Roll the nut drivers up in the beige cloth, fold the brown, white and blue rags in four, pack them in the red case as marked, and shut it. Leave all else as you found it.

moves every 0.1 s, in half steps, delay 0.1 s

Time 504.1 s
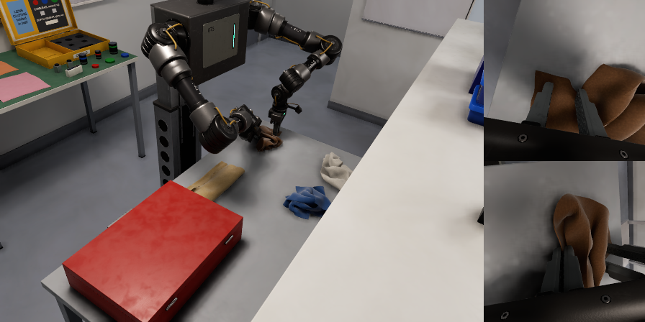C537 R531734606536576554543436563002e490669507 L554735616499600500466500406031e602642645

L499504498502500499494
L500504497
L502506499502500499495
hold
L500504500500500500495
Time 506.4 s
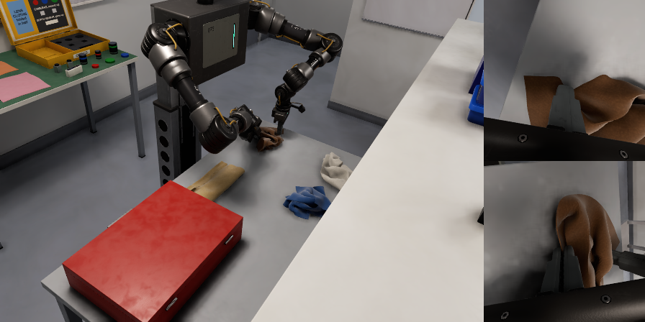C537 R531734606536576554543435563002e490669507 L559735618500600500466500406000e603641650

L533506528
L531506524
L527506522500502500500
L522506519
L516506515
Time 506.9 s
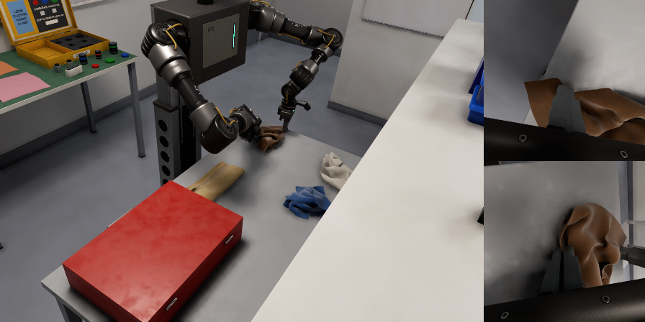C537 R531734606536576554543435563002e490669507 L566735624500600500466500406000e605639661

hold
hold
hold
L502506503
hold
hold
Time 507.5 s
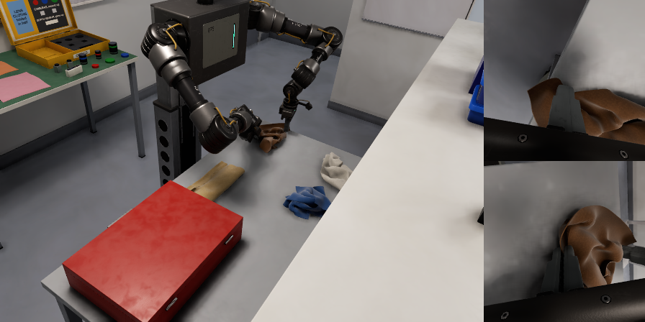C537 R531734606536576554543435563002e490669507 L567735625500600500466500406000e605638665

L502494503499500498510
L504480505
L504470505
L505468506500500500506
L506474508492500503500
